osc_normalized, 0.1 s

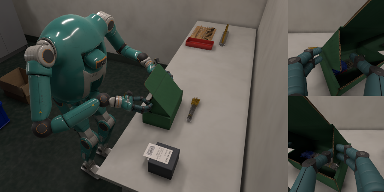R 496 -33 136, 80 56 -22, 55 -83 -11, 0, tips 0 -9 146, 12 7 146, -12 8 146. L 477 204 130, 89 -38 -24, -37 -92 11, 65, tips 0 41 146, 12 -41 146, -12 -40 147. Base. Camera 900 -790 894, -39 67 -63, 87 50 0

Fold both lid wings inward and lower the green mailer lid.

[0.000, 0.000, 0.000, 0.000, 0.000, 0.000, 1.00, 0.000, 0.000, 0.000, 0.000, 0.000, 0.000, 0.000, 0.000, 0.000, -0.066, -0.004, 0.033, 0.000, 0.000, 0.000, -0.03, 0.000, 0.000, 0.000, 0.000, 0.000, 0.000, 0.000, 0.000, 0.000, 0.000, 0.000, 0.000]
